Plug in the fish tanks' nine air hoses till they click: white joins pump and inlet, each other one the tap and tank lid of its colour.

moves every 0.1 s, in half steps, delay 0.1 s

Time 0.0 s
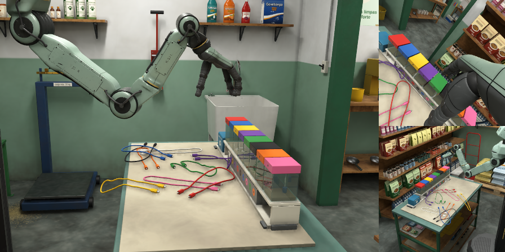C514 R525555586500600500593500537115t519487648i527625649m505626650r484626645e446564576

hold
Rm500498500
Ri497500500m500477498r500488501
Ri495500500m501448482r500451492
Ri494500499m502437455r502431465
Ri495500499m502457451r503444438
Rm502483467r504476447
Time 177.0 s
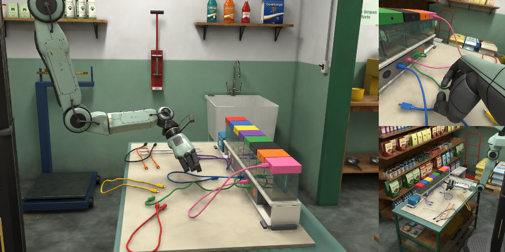C514 R508635598546589501516493402005t522539629i524573631m508552590r487548579e396584597

R397524523504492498500
R432528515
R469530506
R492522504
hold
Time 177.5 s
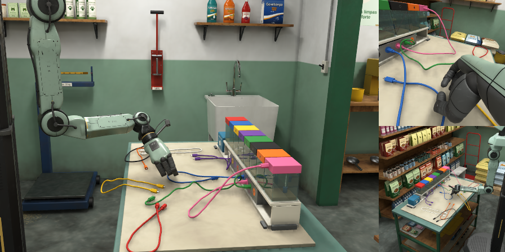C514 R489642602547588505520495402005t522539629i524573631m508552590r487548579e377586589

hold
hold
R529500495499496502500
R560506492500492503500
R572514491499490504500
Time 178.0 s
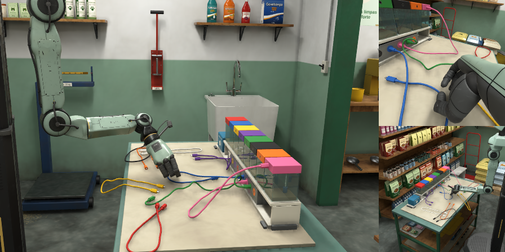C514 R493642602546588506522495403005t522539629i524573631m508552590r487548579e378586590

R567520490499490504500
R549526493499494502500
R531528497499496502500
R514526498
R503522500
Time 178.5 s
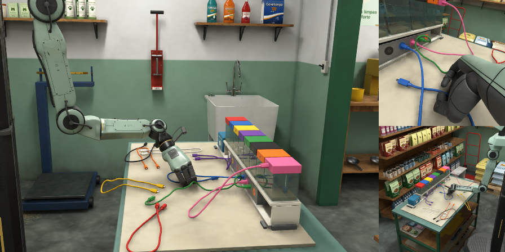C514 R507649600543590508529495404005t522539629i524573631m508552590r487548579e390585595

R500512500
hold
R501510498500500500500
Rt499499502
Rt499499503
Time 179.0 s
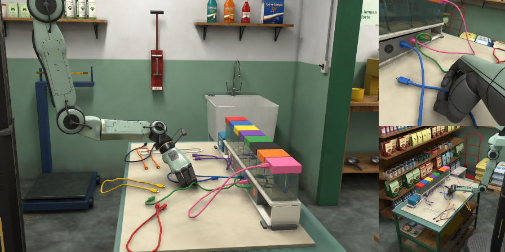C514 R507650600544590509529495404004t523540627i524573631m508552590r487548579e391584595

Rt499501502i500498500
R501508498t500504501i501495500
R501508498
Ri501495500
Ri500495500
Ri500495500
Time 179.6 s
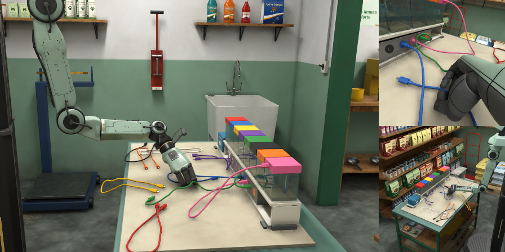C514 R507650601544590509529495404000t523542628i525568631m508552590r487548579e391585595

Rt499503501i500495500
Rt499504501i500495499
Ri501495499
Rt500505500i501496498
Rt499501500i500499499
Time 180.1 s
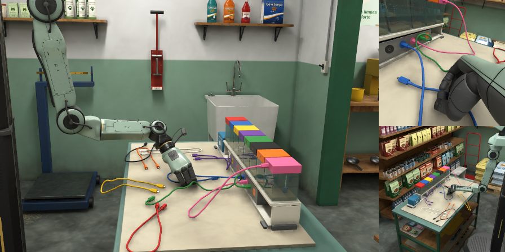C514 R507650601544590509529495404000t523543629i525563632m508552590r487548579e391584595

Rt501511495i502489493m500500498r500500499
Rt503522488i505480485m500499496r500500497
Rt504529481i506474478r500500496
R502506497m500500496r500500496
R502500497i506475479m500500496r500500497
